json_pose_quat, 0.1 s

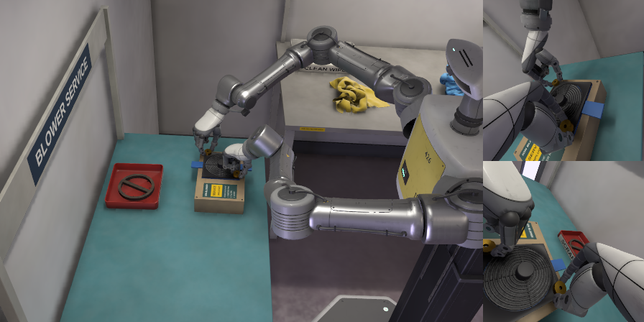R 694 -355 89, -1 -1 -100, 77 63 -1, 10, tips 15 32 134, 17 68 135, 7 47 74, -11 44 65. L 590 -249 88, 0 1 -100, -76 65 0, 9, tips 16 -33 134, 17 -69 136, 7 -48 75, -11 -44 66. Base. Camera 637 936 1162, -4 -76 -65, -100 0 6
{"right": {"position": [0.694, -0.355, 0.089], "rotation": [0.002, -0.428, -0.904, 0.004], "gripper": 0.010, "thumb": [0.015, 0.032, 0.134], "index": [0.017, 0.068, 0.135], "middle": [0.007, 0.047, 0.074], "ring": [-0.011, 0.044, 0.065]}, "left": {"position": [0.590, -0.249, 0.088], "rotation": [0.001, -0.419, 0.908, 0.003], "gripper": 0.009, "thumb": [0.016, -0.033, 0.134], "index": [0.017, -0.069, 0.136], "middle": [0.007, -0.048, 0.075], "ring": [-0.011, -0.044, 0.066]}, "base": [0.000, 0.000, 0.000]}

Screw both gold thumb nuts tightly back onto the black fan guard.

{"right": {"position": [0.693, -0.356, 0.090], "rotation": [0.002, -0.524, -0.852, 0.000], "gripper": 0.000, "thumb": [0.016, 0.046, 0.129], "index": [0.020, 0.051, 0.129], "middle": [0.007, 0.047, 0.071], "ring": [-0.011, 0.045, 0.063]}, "left": {"position": [0.590, -0.249, 0.089], "rotation": [-0.002, -0.313, 0.950, -0.002], "gripper": 0.000, "thumb": [0.018, -0.049, 0.129], "index": [0.020, -0.052, 0.130], "middle": [0.007, -0.048, 0.073], "ring": [-0.010, -0.044, 0.063]}}
